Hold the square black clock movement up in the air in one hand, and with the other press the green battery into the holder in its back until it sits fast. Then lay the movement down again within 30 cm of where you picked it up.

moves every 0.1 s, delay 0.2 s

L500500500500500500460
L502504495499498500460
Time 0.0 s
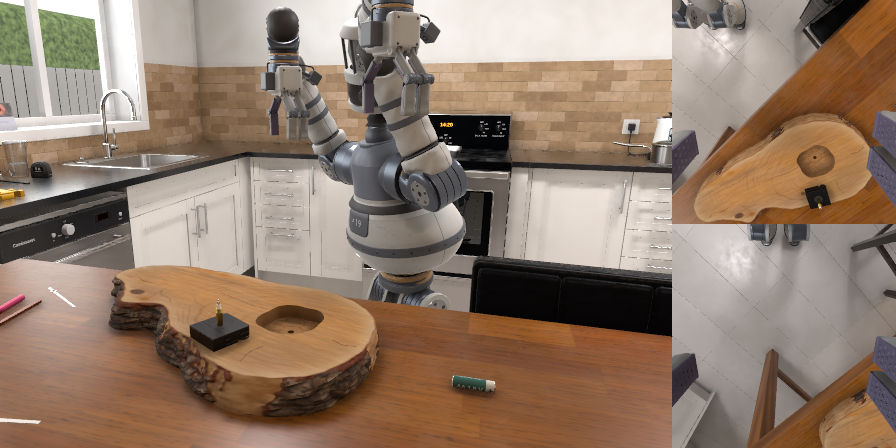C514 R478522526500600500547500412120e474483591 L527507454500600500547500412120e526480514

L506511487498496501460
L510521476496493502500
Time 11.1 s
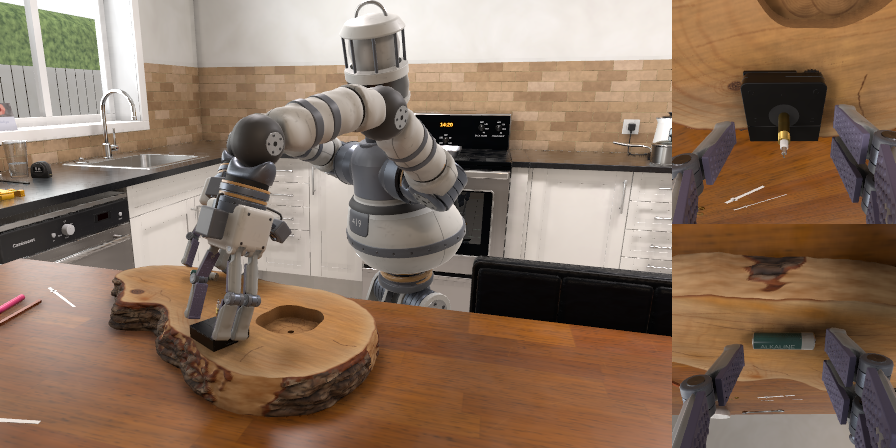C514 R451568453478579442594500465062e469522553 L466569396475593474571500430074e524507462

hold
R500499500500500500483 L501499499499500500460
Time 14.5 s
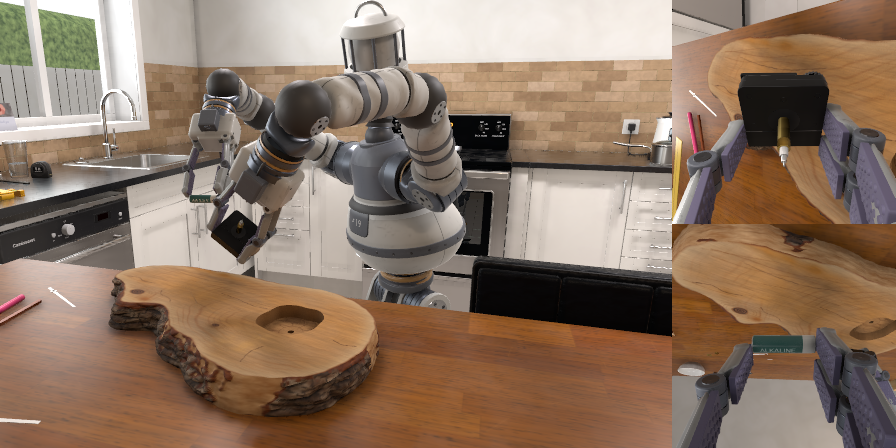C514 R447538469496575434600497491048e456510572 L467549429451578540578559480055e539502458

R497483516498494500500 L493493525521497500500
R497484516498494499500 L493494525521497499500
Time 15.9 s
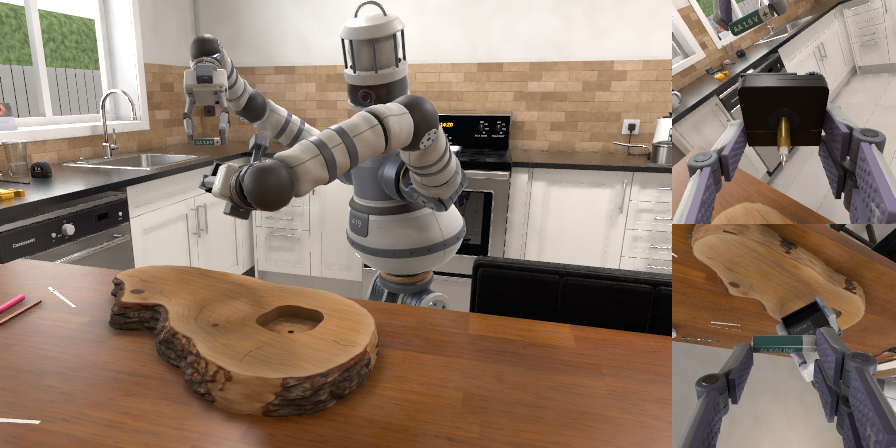C514 R444516493515568428598499519048e448507593 L456539466455516588585537537055e535510454

R501492516498495500500e494506510 L492488523519505496500
R503500506498494499500e495508504 L492488522519506495500
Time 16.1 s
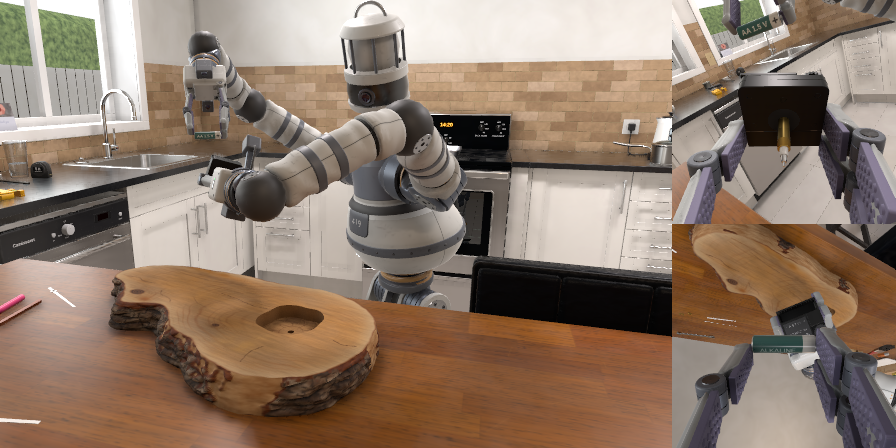C514 R443512498517567428597499523048e447507597 L454536472458503591588527540055e532513454

R504507495498494499500 L493487520518506494500
R505510489498496500500 L494486516518507495500
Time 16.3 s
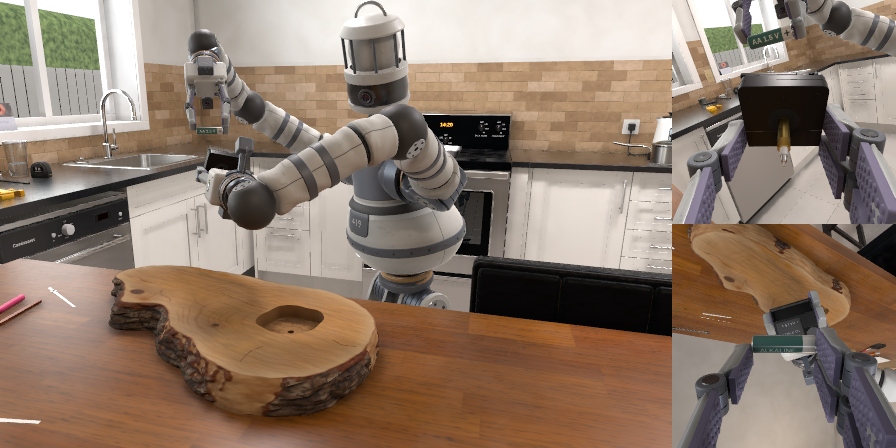C514 R443512500521566427596499527048e445509598 L452534477462492592590518539055e530515454

R503510490498498500500 L496488512517507495500
R502506493 L497489509515506496500
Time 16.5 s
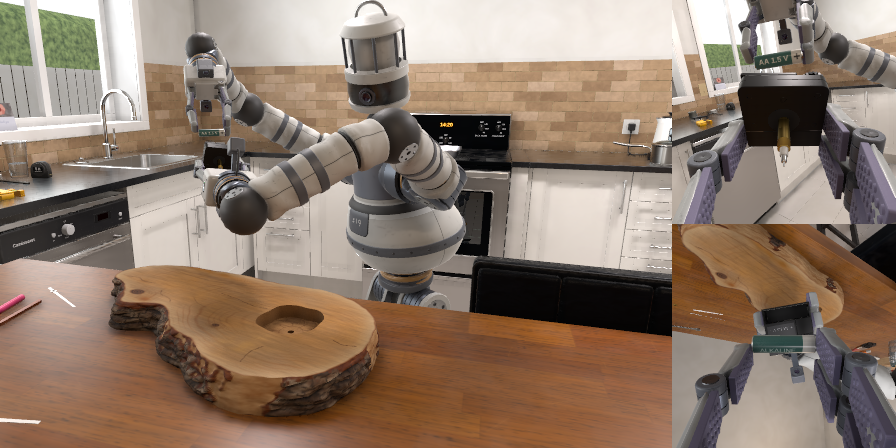C514 R445514498523565427595499530048e445510597 L451531480466482592593510536055e527517455

R502504496500499500500 L498491506510505497500
L500495503506503499500
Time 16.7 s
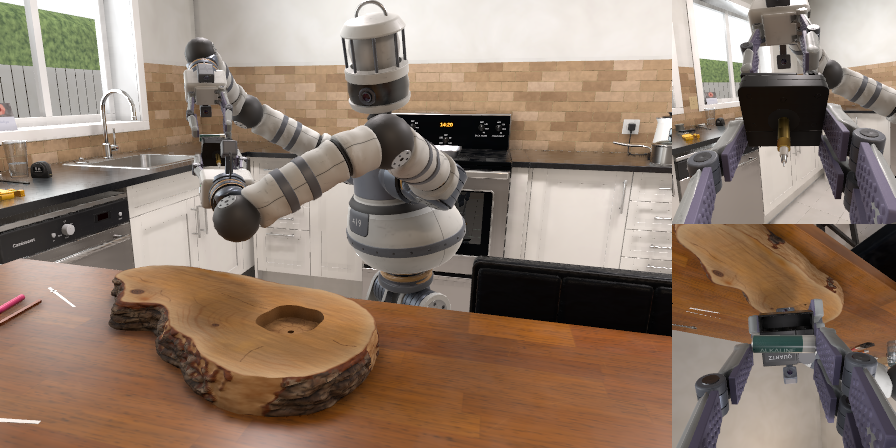C514 R445515497524564427595500531048e445511597 L450529482469474591594504533055e526518455

R500501499 L500498501
hold
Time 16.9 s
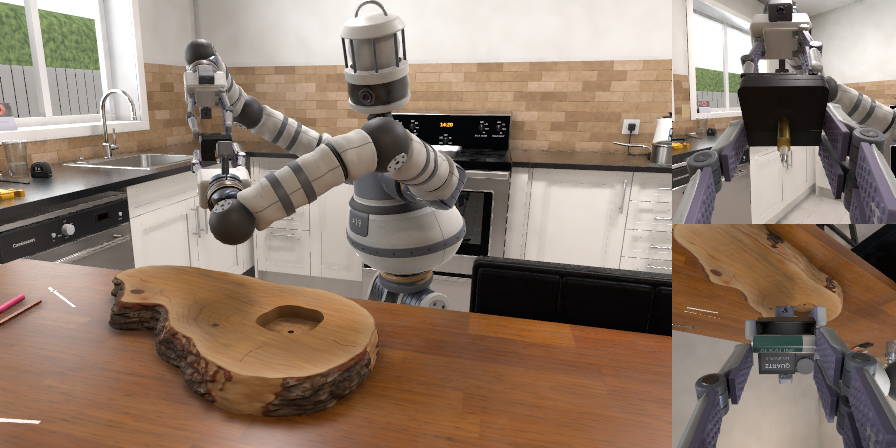C514 R445516496524564427595500531048e445511596 L450527483472468591595501530055e524520455

hold
hold
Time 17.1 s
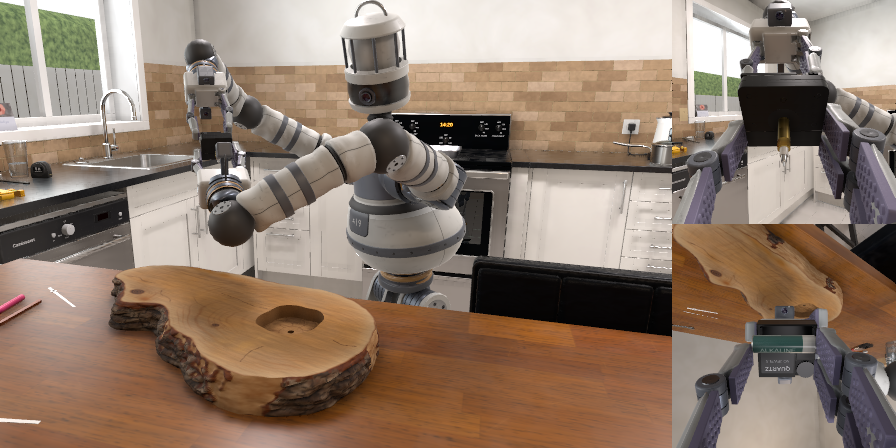C514 R445516496524564427595500531048e445511596 L450527483472468590595501530055e524520455

R503503495
R505507491501499501500
R505508490502499501500
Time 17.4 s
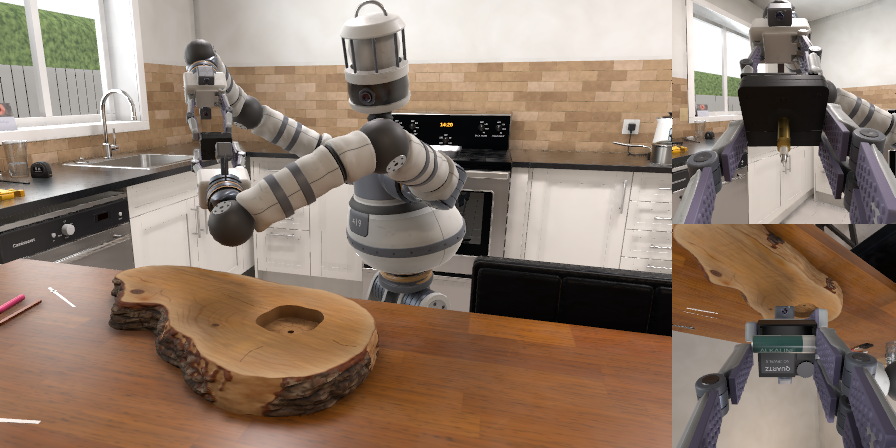C514 R445516496524564427595500531048e445511596 L450527483471468590595501530055e524520455

R503506492
R502505494
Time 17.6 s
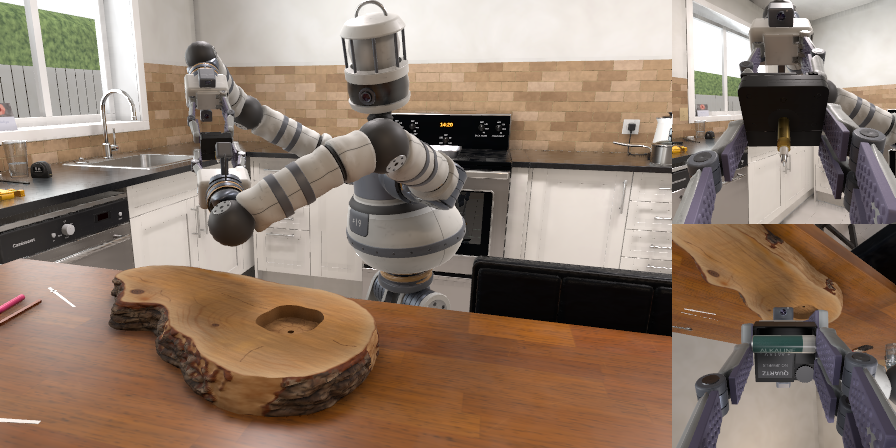C514 R447518493524565428595500532048e445511593 L450527483471468590595501530055e524520455

R501505495
R501504495
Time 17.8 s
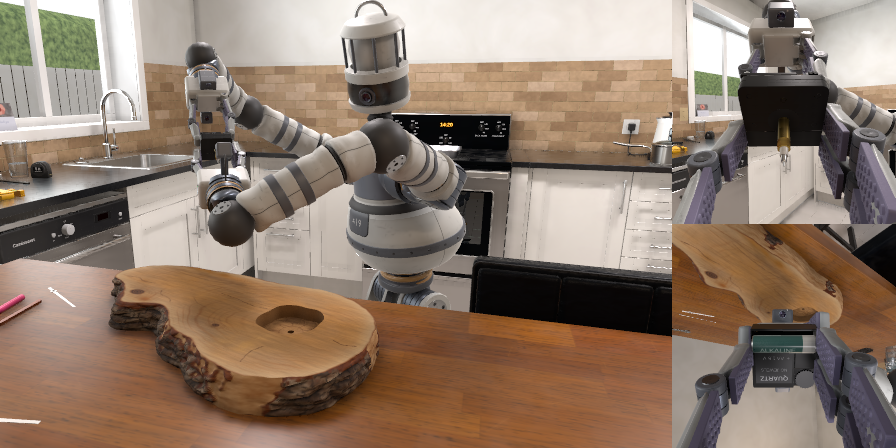C514 R447519492524566429595500532048e445511593 L450527483471468590595501530055e524520455

R501504495
R501503496
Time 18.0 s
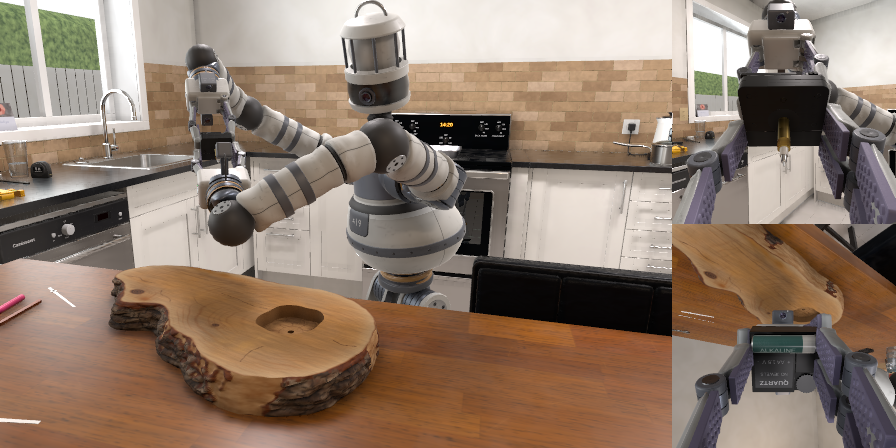C514 R447520491524566429595500532048e445512592 L450527483471468590595501530055e524520455

R501503497500500500510
R501503498500500500509
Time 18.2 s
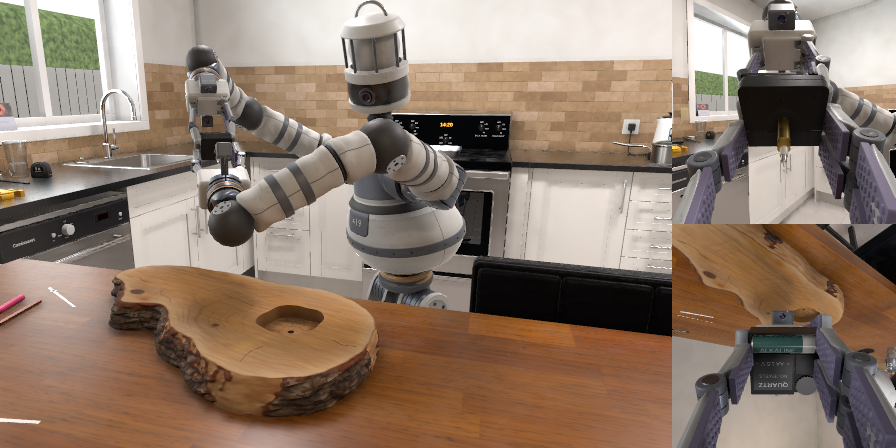C514 R448520490524566429595500532048e446512591 L450528483471468590595501531055e524520455

hold
hold
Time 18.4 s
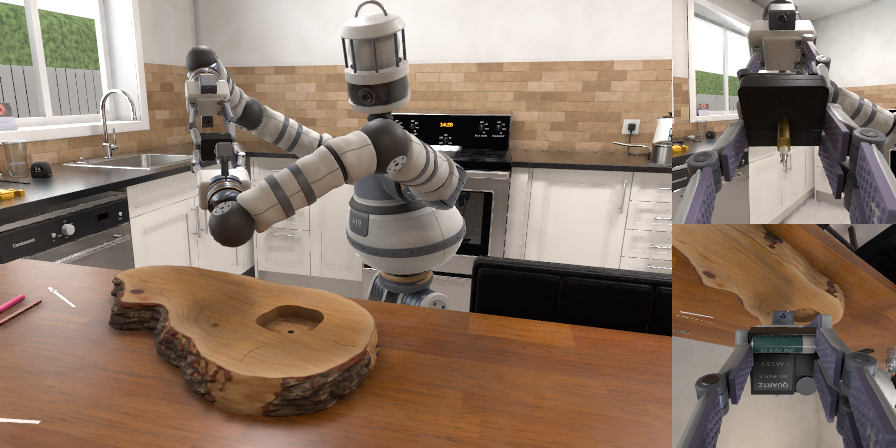C514 R448521490524566429595500532048e446512591 L450528483471468590595500531055e524520455

R500500500
R498497504
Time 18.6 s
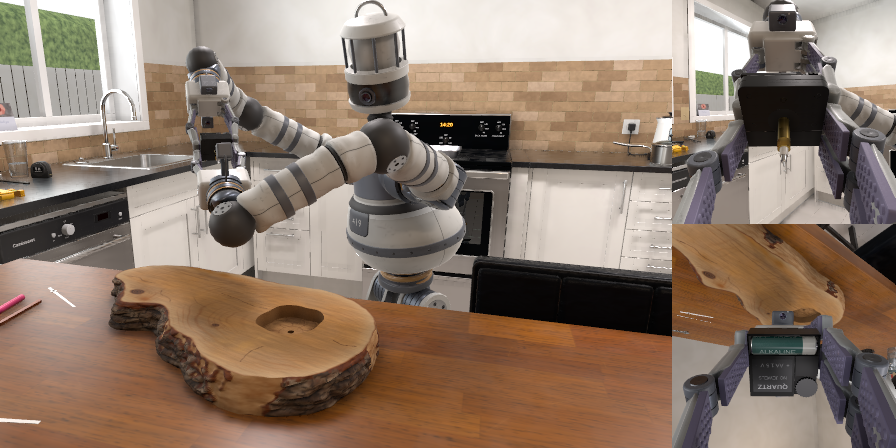C514 R448521490524566429595500532058e445512591 L450528483471468590595501530055e524520455

R497493507500500499462
R497493507499502497500
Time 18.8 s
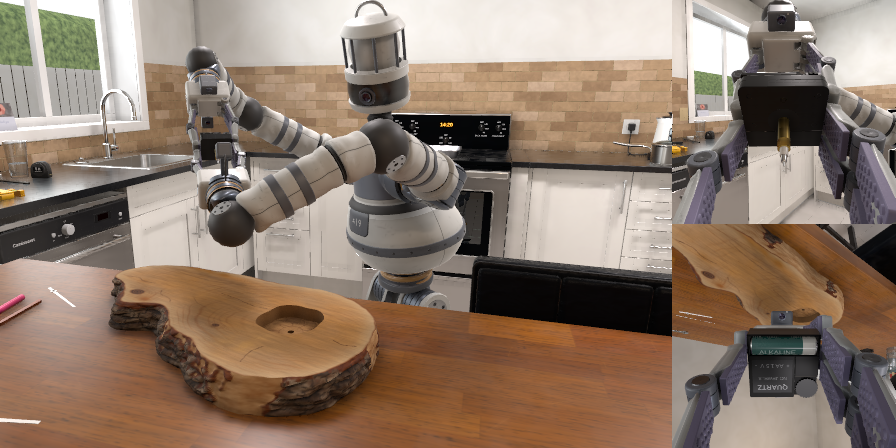C514 R448521490525566429595500533057e445512591 L450528483472468590595501530055e524520455

R497497504498504494500
R502500501497506490500
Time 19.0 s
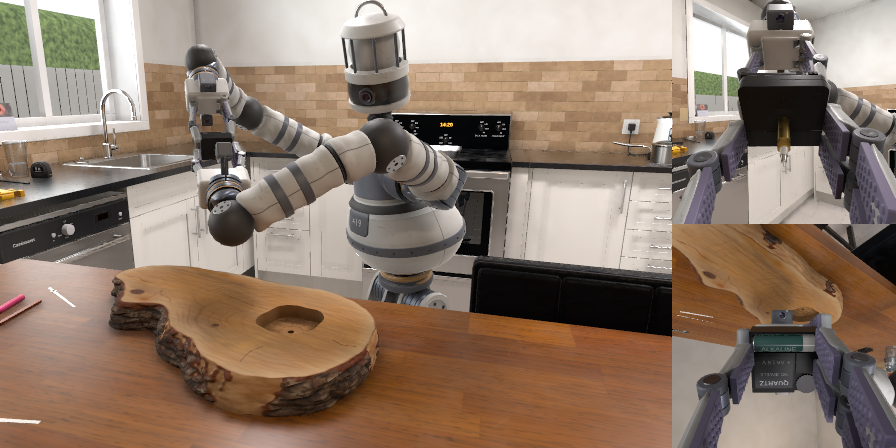C514 R446519492524565428595499531027e445512593 L451527483473468591596501529055e524520455

R503501500496507486500
R503500500496508484500
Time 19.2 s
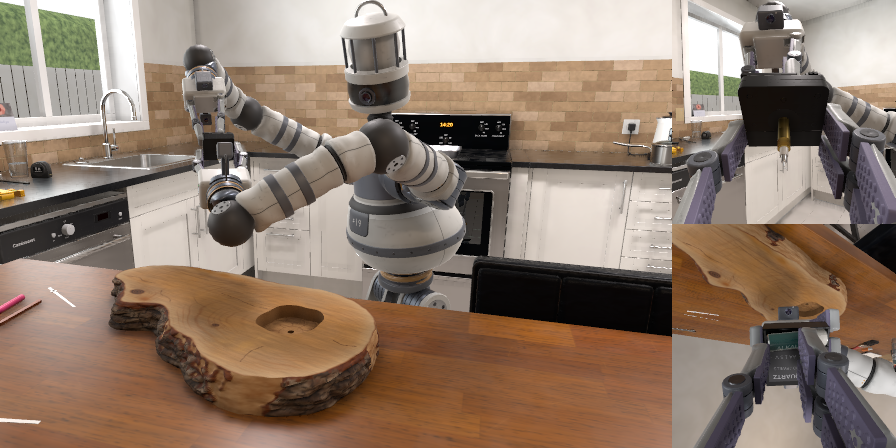C514 R445519492524563426596496528021e445512594 L451528483473468591596501529055e524520455

R498499501496508483500e491515510
R497499501495508484500
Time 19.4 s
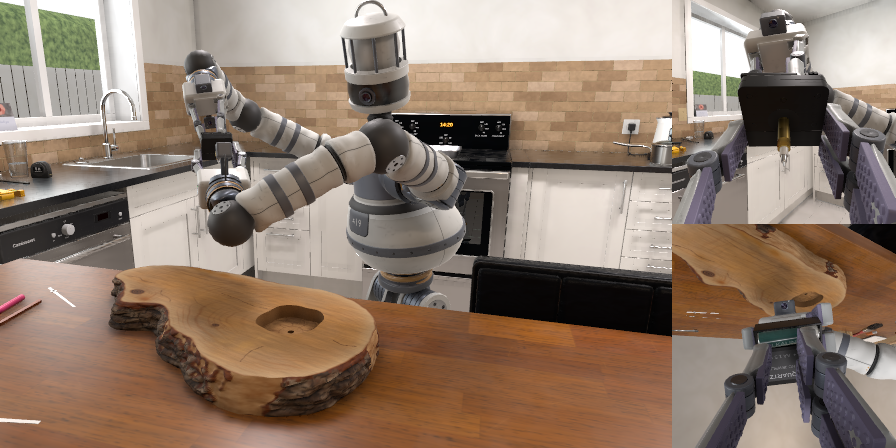C514 R446519492527557422596484521019e443514598 L450527483472468590595501530055e524520455

R497501501496507484500
R499500500496506487500
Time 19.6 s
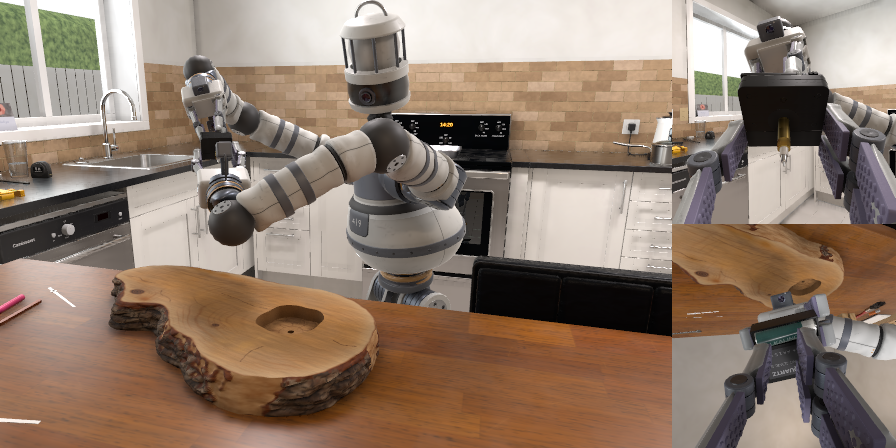C514 R445519492528551419595473516019e441517600 L450528483471468590595500530055e524520455

R500501499497504490500
R500503497
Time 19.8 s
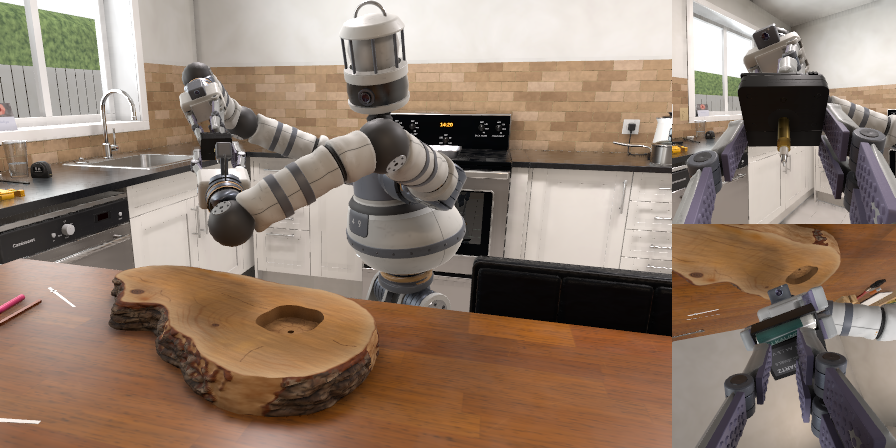C514 R445518493529547417593466514019e440518601 L450527483471468590595501530055e524520455

R501505495500501498500
R502506494
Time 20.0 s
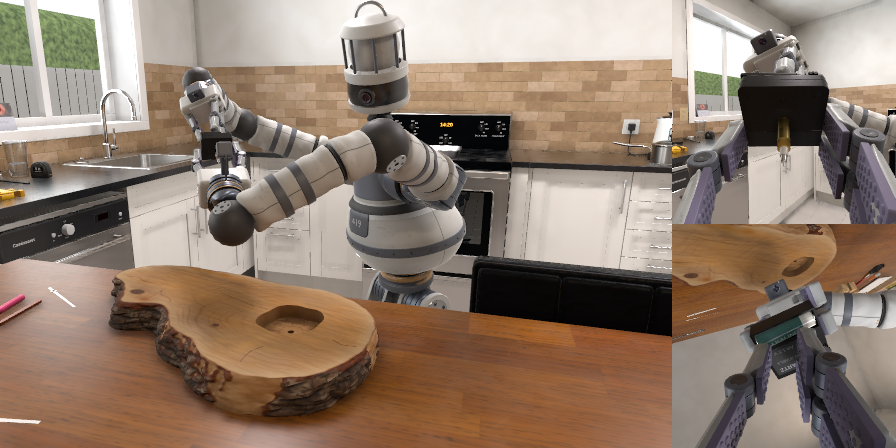C514 R445519492530543415591461512019e439520602 L450527483471468590595501530055e524520455

R503506493
R503507493
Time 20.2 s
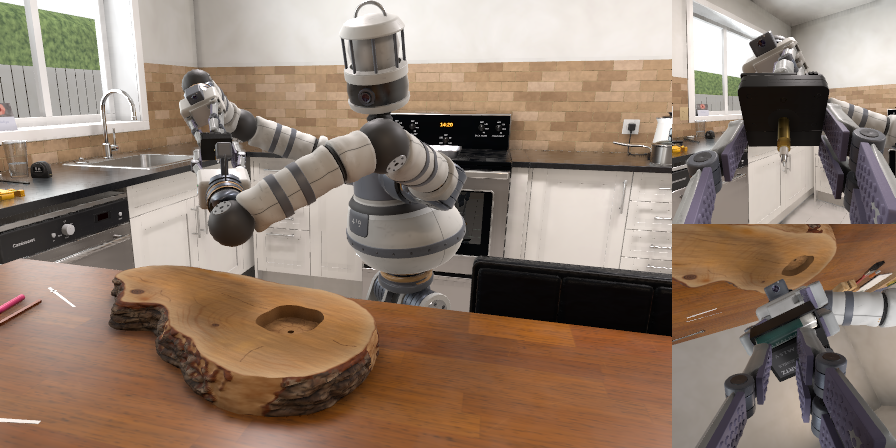C514 R445520491529543415591460511019e439520602 L450528483471468590595500530055e524520455

R503508492
R503508491
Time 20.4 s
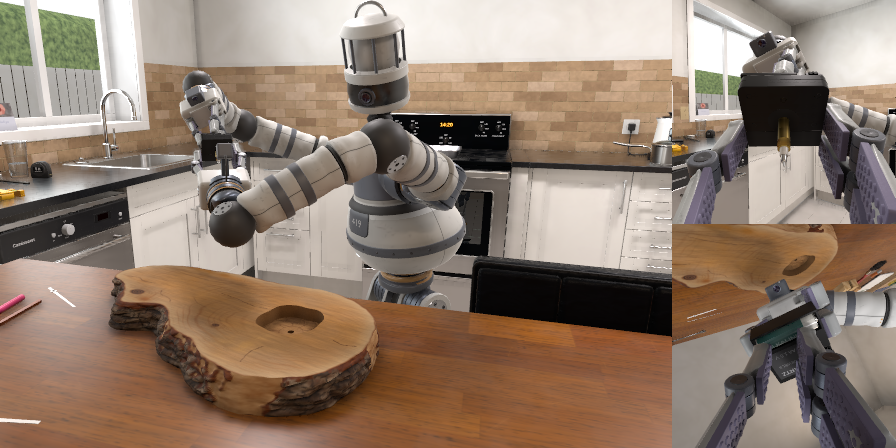C514 R445520490529543415591460511019e439520601 L450528483471468590595500531055e524520455

R504508491500500501500
R504506493499501502500
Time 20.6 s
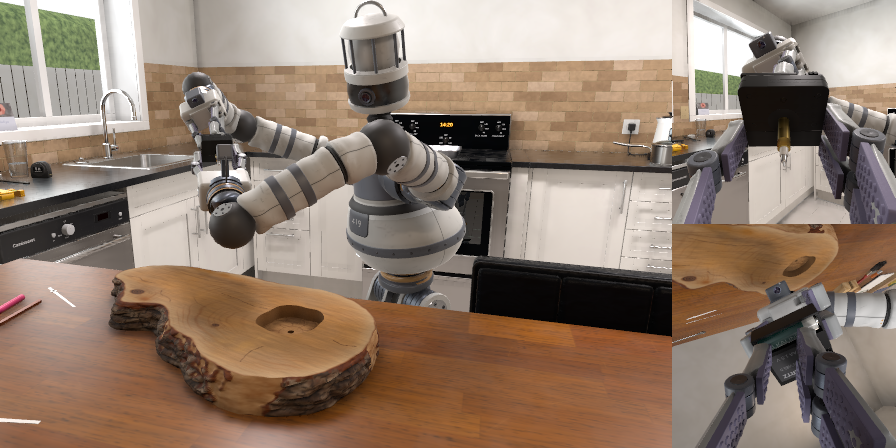C514 R446522489529544415591460511019e439521600 L450528482471468590595500531055e524520455

R504505495499502503500
R503505496499502502500
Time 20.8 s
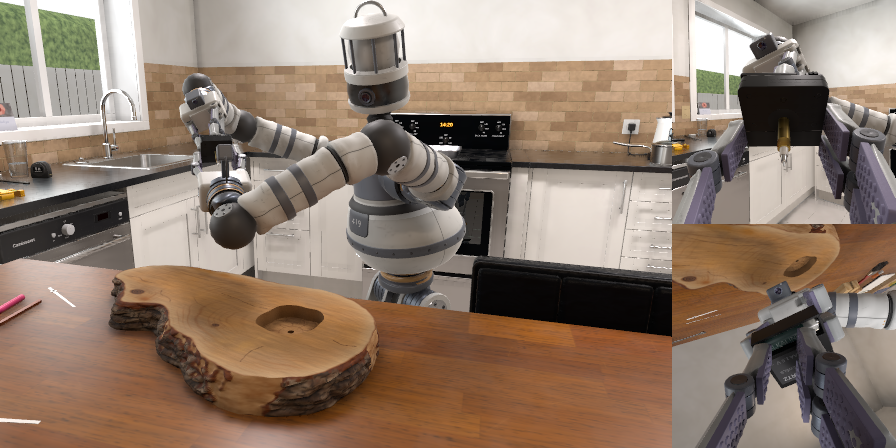C514 R446522489529544415591461511019e439521600 L450529482471469590595500531055e524520454

hold
hold
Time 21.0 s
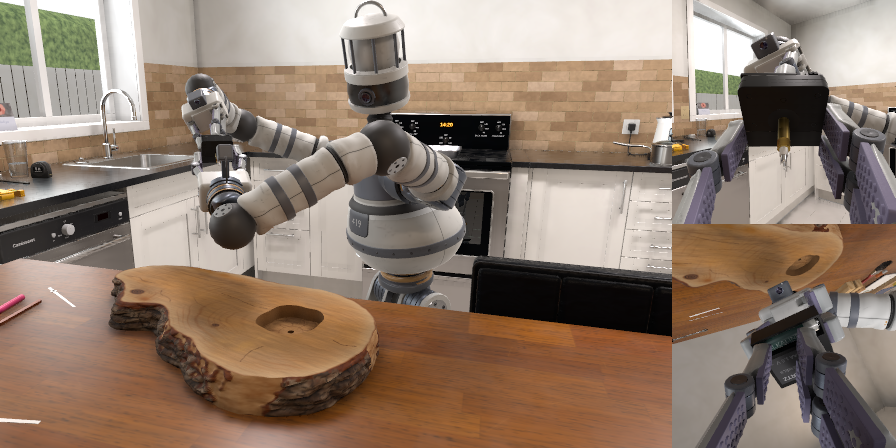C514 R446522489526543414592463509019e439520602 L451529482471469591595501530055e524520455

hold
R500497503
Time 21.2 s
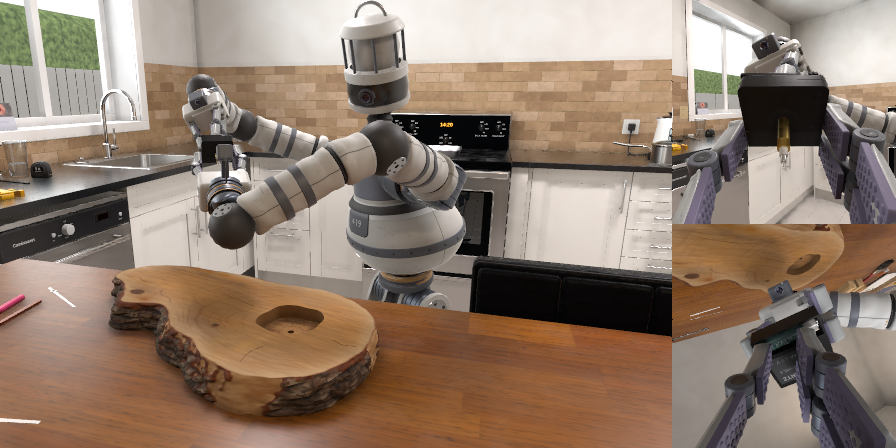C514 R446522489526543414592462509019e439520602 L451529482472469591595501530055e524520455

R497490513 L498496505500500500500
R493484526500501501500 L500501501497498501500
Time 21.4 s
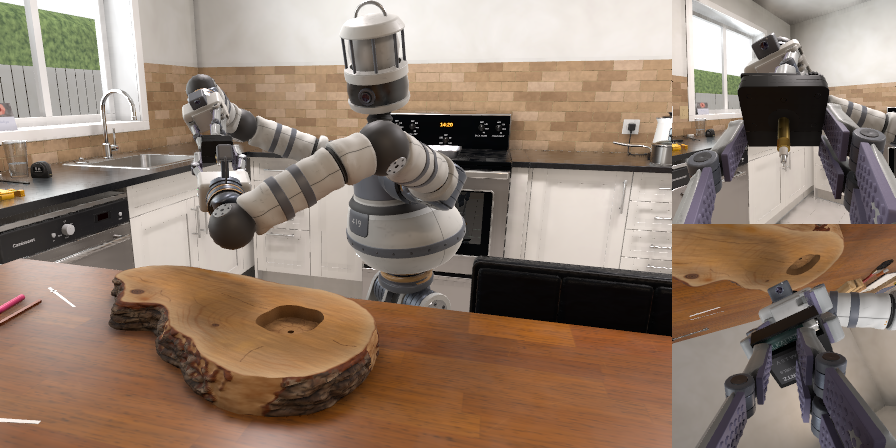C514 R446522489527543414592462509019e439520602 L450528482472468591595501530055e524520455

R489481535500501501540 L502509494493496502500e504495500
R488484540500500500540 L504514488488494503500
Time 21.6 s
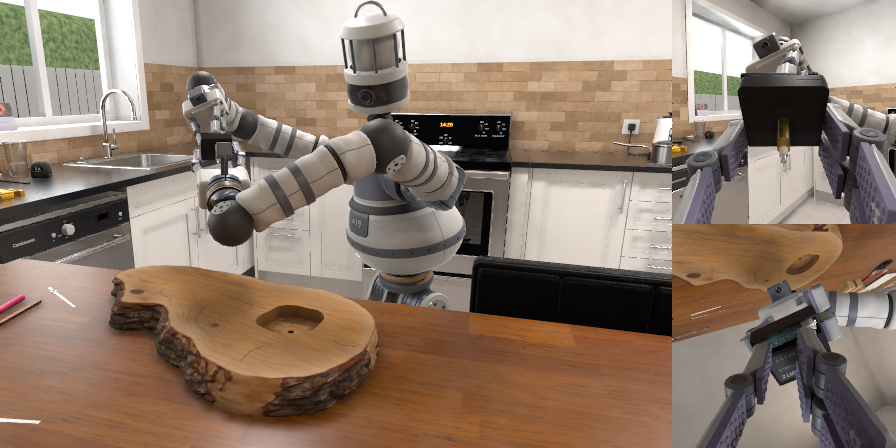C514 R445519494526543414592463509019e439519606 L450528483471470591595502531055e524519455

R488490541500499500540 L506516483484493504500
R489496537500500500540e499508528 L508515480482492505500
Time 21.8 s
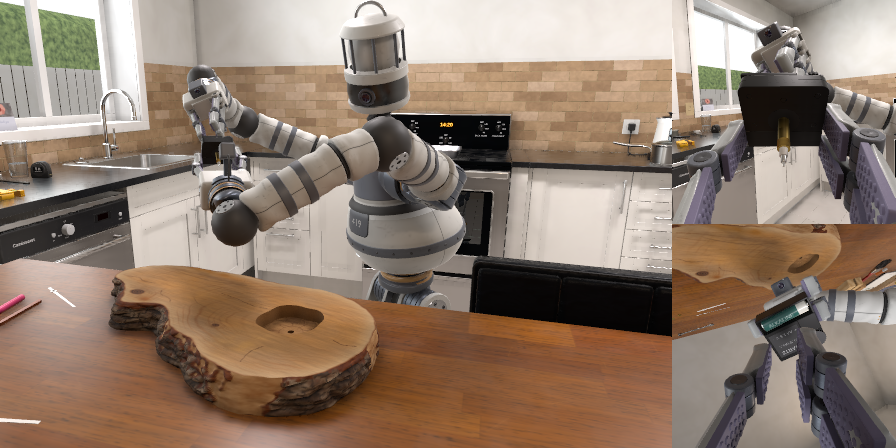C514 R442515502525543414592463509019e439518612 L451531481468476592594506535055e525518455

R491501531501500500540 L508514478481493506500
R493504524501499500540 L508512477481494505500
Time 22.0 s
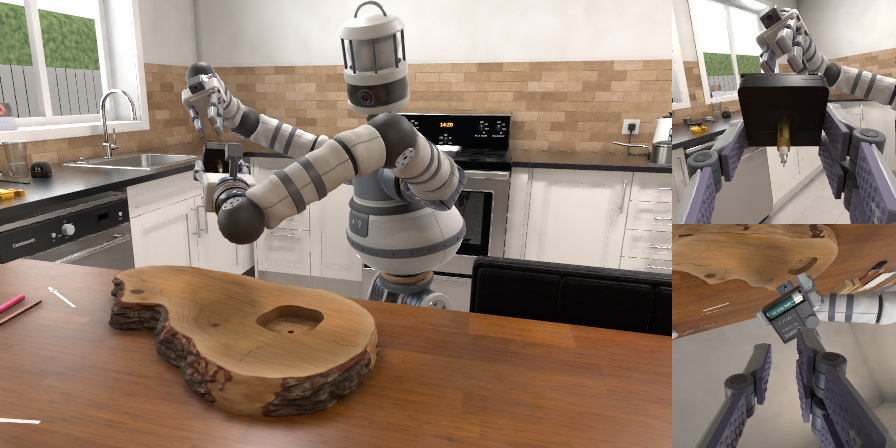C514 R440514508526543413592463509024e439519616 L452533478464484592592512538055e527517454

R495504517500499500540 L508510477482494505500
R497503509500500500540 L509509476481495505500
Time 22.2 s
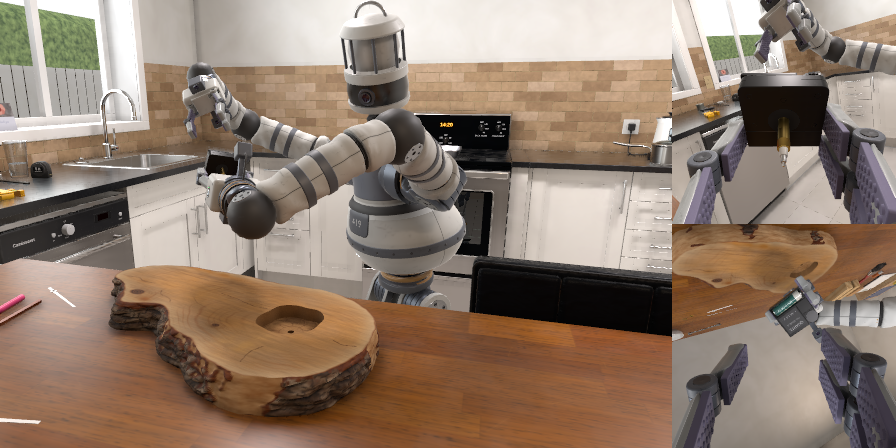C514 R439515514525543413592463508060e439521621 L454536473460494592589521540055e530516454

R500501503500500500540 L509508476481496505500
R500500500501500500519 L508508476480496504500
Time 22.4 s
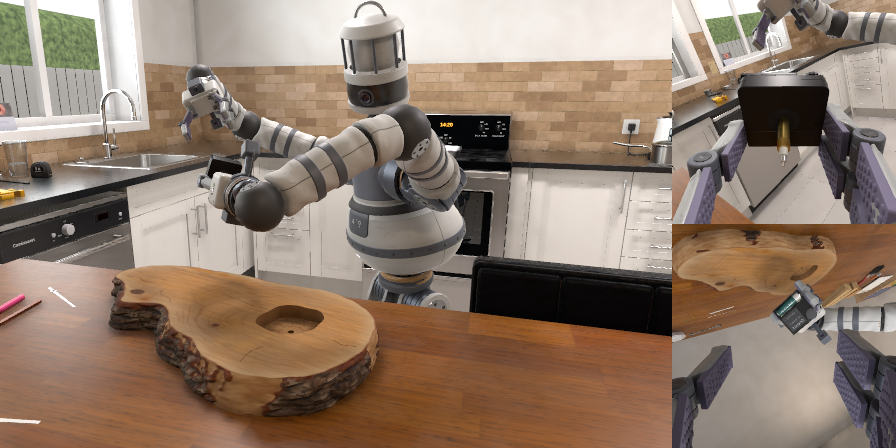C514 R438515517526543413592463509091e439522624 L456538468456505590587529540055e532514453

L508507476480496504500
L509507475480497504500
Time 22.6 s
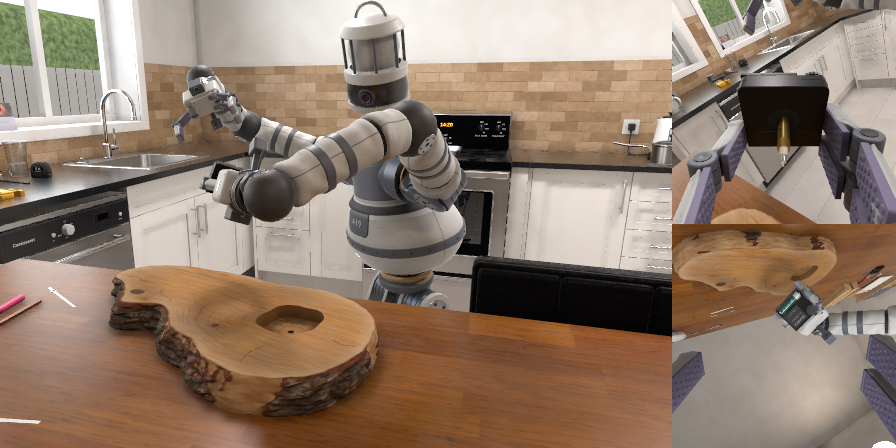C514 R438516517526543414592463509120e439522625 L458540462453518586584539537055e535512453

L508507475480498504500
L508507475480499504500
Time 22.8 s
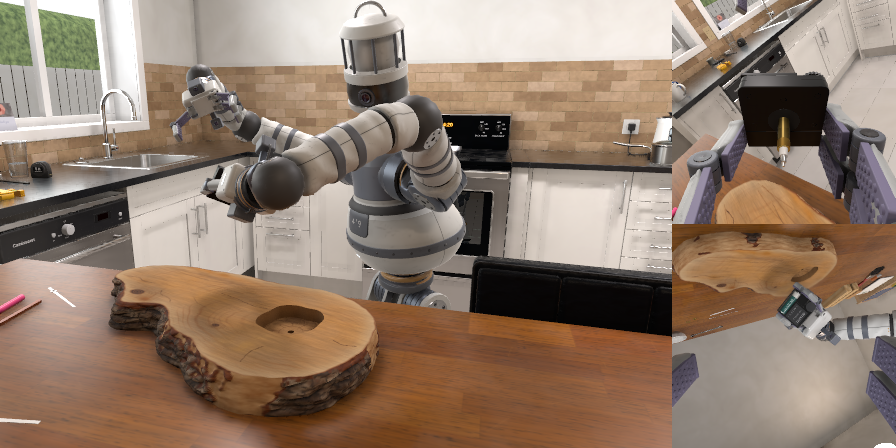C514 R438515517526544414592463509120e439522624 L460542457450529582582547533055e537510453

L508506474480500503500
L508506474480500503500
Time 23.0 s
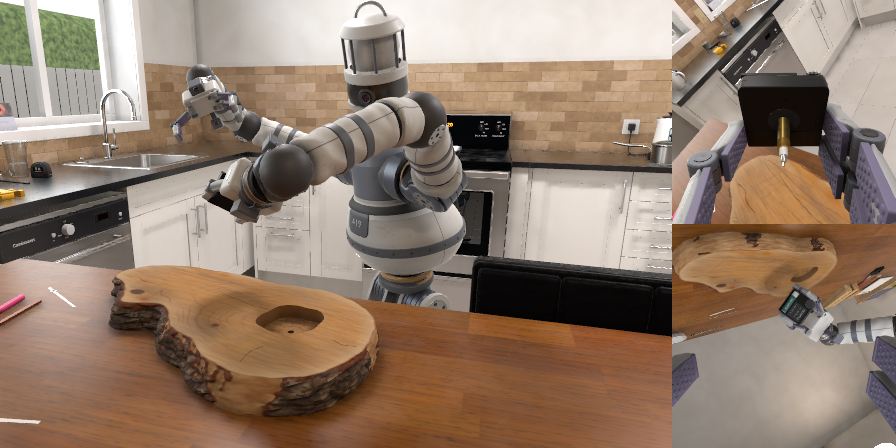C514 R438515517526544414592463509120e439522624 L461543453449536578580552529055e538509454

L507507475480500502500
L507507475480501502500
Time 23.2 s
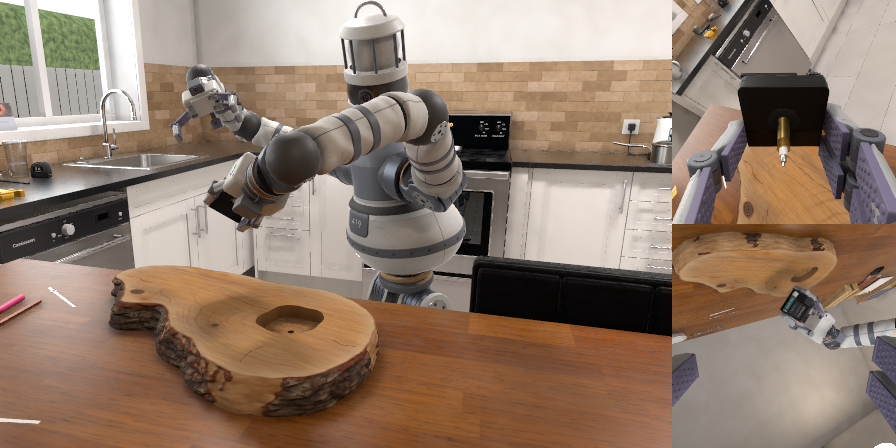C514 R438515517526544414592463509120e439522624 L463544447448546572579557521055e539508454

L507506474479502501500
L507506474479502501500
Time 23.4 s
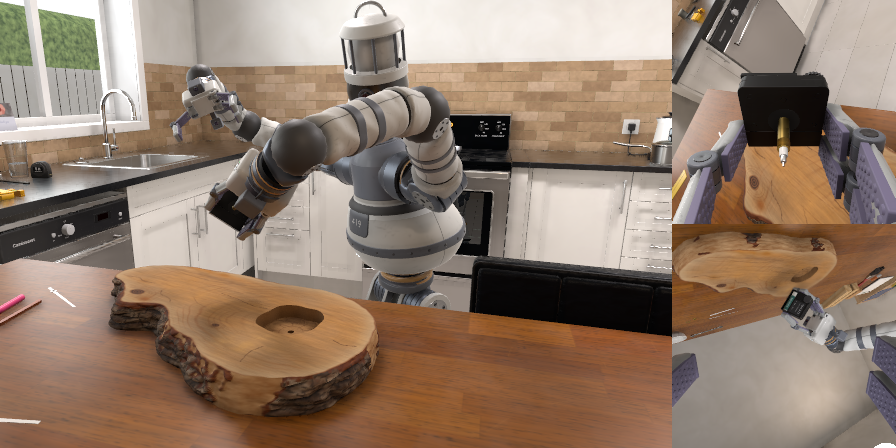C514 R438515517526544414592463509120e439522624 L465546441447556564578562510055e540507455

L507507474480502501500
L507507474480503500500
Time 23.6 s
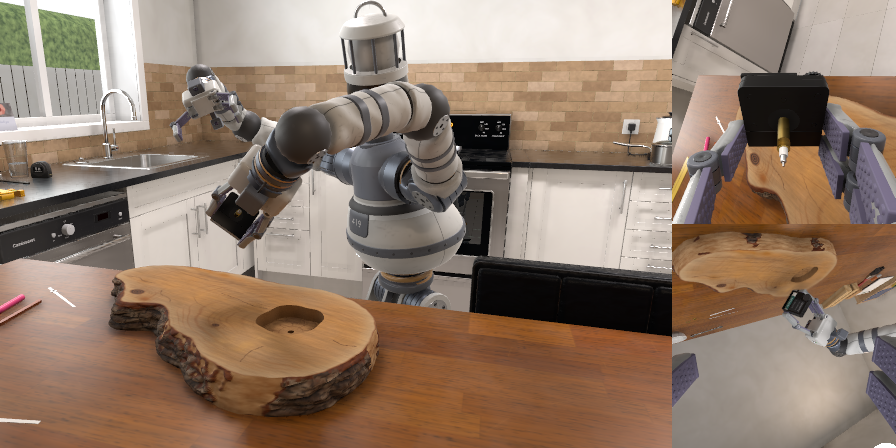C514 R438515517526544414592463509120e439522624 L466547436448565555578563499055e539506455

L506507473479503499500
L505507474480504499500
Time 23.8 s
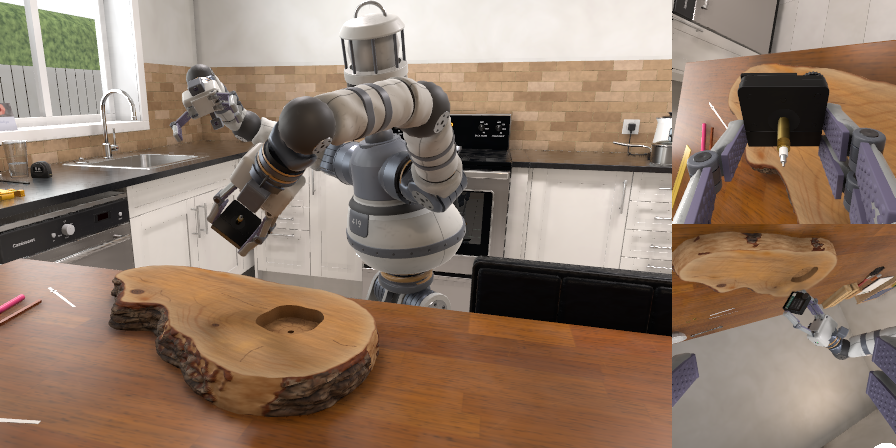C514 R438515517526544414592463509120e439522624 L467548432448570549577563492055e540505456

L505508474480504498500
L504509474480504497500
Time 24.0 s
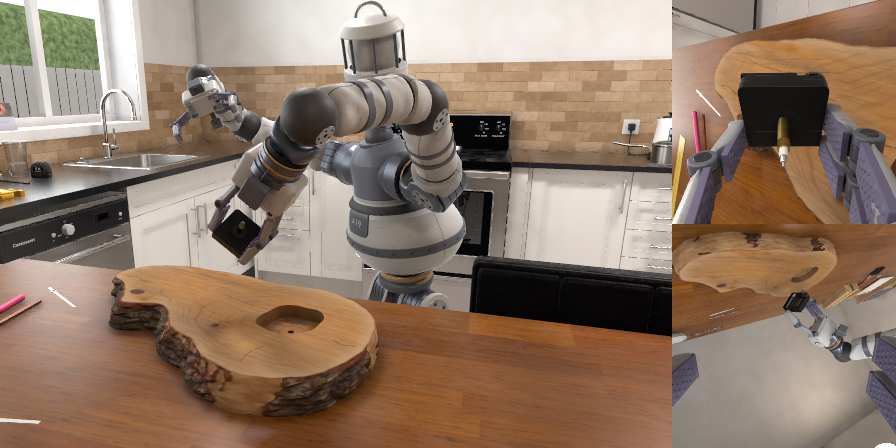C514 R438516517526544414592463509120e439522624 L469550426450577539577560481055e539504456

L503509474480505497500
L503510475481505497500
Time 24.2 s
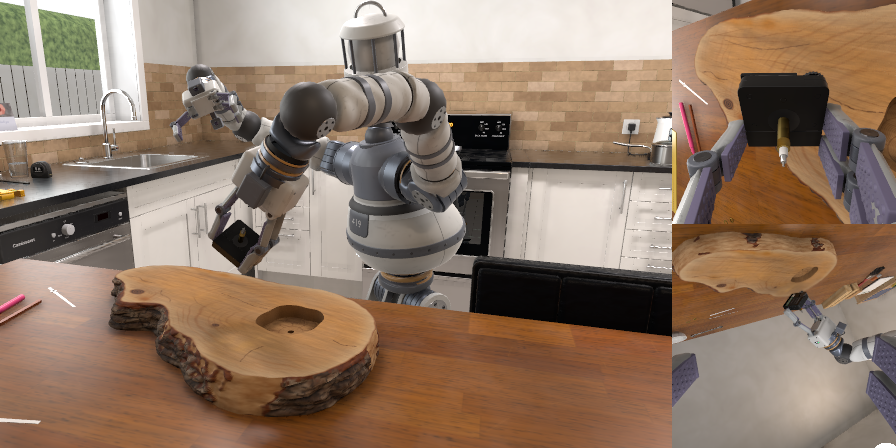C514 R438515517525544414592463509120e439522624 L470552419453584527578554467055e538504457

L502511475481505496500
L501512475480505495500
